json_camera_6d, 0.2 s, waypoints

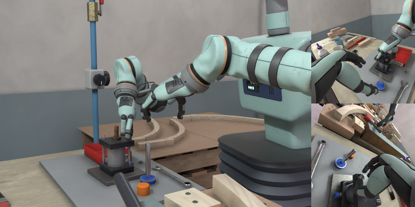R -70 95 915, 1 99 16, -5 16 -99, 10, tips 14 23 90, 15 56 92, 6 37 62. L 20 27 792, -6 72 69, 99 -2 11, 60, tips 12 -3 105, 20 -75 105, 6 -76 105. Base. Camera 346, 0 -99 -15
{"right": {"position": [-0.070, 0.095, 0.915], "rotation": [0.999, 0.001, -0.053, -0.052, 0.158, -0.986], "gripper": 0.010, "thumb": [0.014, 0.023, 0.090], "index": [0.015, 0.056, 0.092], "middle": [0.006, 0.037, 0.062]}, "left": {"position": [0.020, 0.027, 0.792], "rotation": [-0.092, -0.689, 0.719, 0.994, -0.017, 0.110], "gripper": 0.060, "thumb": [0.012, -0.003, 0.105], "index": [0.020, -0.075, 0.105], "middle": [0.006, -0.076, 0.105]}, "base": [0.000, 0.000, 0.000]}

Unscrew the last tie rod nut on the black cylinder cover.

{"right": {"position": [-0.073, 0.097, 0.916], "rotation": [0.721, 0.101, -0.686, -0.693, 0.114, -0.712], "gripper": 0.003, "thumb": [0.014, 0.028, 0.090], "index": [0.015, 0.051, 0.092], "middle": [0.006, 0.037, 0.062]}, "left": {"position": [0.019, 0.027, 0.792], "rotation": [-0.100, -0.691, 0.716, 0.993, -0.019, 0.120], "gripper": 0.060, "thumb": [0.012, -0.003, 0.105], "index": [0.020, -0.075, 0.105], "middle": [0.006, -0.076, 0.105]}, "base": [0.000, 0.000, 0.000]}
